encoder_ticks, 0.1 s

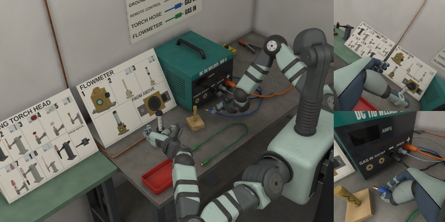R joints 124 16 30 119 50 38 96, 549 -197 69, 65 40 -65, 34 -91 -23, 4, tips 12 26 105, 13 48 106, 5 37 53, -8 36 47. L joints 148 83 46 139 30 25 22, 491 202 296, 51 -83 -23, -83 -54 13, 81, tips 13 10 103, 18 -89 104, 3 -89 105, -11 -90 102. Torso joints 723. Base. Camera -298 1012 1322, 52 -56 -65, -76 -65 -6
3456,2234,2387,3404,2617,2483,3135,4,12,26,105,13,48,106,5,37,53,-8,36,47,3737,2998,2568,3626,2386,2338,2295,81,13,10,103,18,-89,104,3,-89,105,-11,-90,102,723,0,0,2048

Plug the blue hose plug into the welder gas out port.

3443,2221,2400,3362,2675,2415,3225,0,15,36,102,15,38,102,5,37,53,-8,35,48,3737,2998,2568,3626,2385,2338,2295,81,13,10,103,18,-89,104,3,-89,105,-11,-90,102,723,0,0,2048
